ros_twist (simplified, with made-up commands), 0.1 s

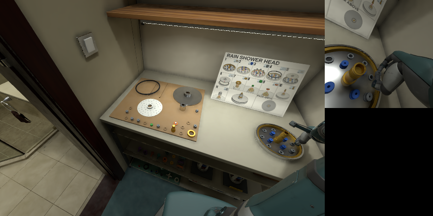R 473 -361 36, 2 -1 -100, 73 -68 2, 4, tips 18 33 106, 19 60 108, 7 44 65. Base. Camera 18 192 581, 68 17 -71, 24 -97 0

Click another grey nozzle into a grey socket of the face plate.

twist: {linear: {x: 0.000, y: 0.000, z: 0.000}, angular: {x: 0.00, y: 0.00, z: 0.00}}
gripper: {position: 0.000}
thumb: {thumb_x: 0.000, thumb_y: 0.000, thumb_z: 0.000}
index: {index_x: 0.000, index_y: 0.000, index_z: 0.000}
middle: {middle_x: 0.000, middle_y: 0.000, middle_z: 0.000}
cmd_vel: {linear: {x: 0.000, y: 0.000}, angular: {z: 0.00}}
